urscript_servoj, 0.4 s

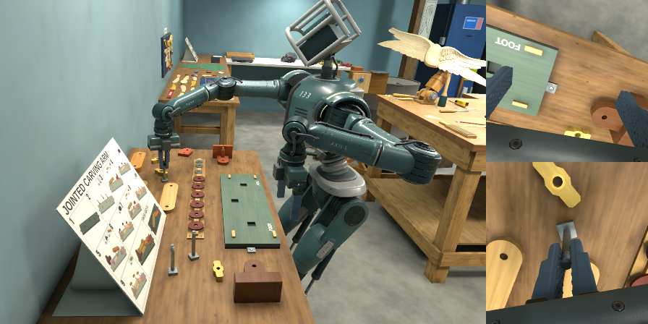R joints 92 5 -111 45 -74 77 113, 603 -67 68, 0 0 -100, -96 -26 0, 10. L joints 102 103 -93 130 94 -99 27, 272 421 158, 0 0 -100, -1 100 0, 110. Torso joints 375. Base. Camera 583 1257 631, -20 -90 -38, -98 19 6
servoj([1.6122, 0.0787, -1.9314, 0.7885, -1.2869, 1.3492, 1.9744]) # right
rq_move(232) # right
servoj([1.7836, 1.8044, -1.6169, 2.2611, 1.6360, -1.7293, 0.4721]) # left
rq_move(0) # left
set_torso([0.375])
set_base([0.000, 0.000, 0.0000])

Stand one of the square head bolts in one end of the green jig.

servoj([1.6272, 0.0920, -1.9289, 0.8192, -1.2863, 1.3533, 1.9811]) # right
rq_move(255) # right
set_base([0.000, 0.000, -0.0001])
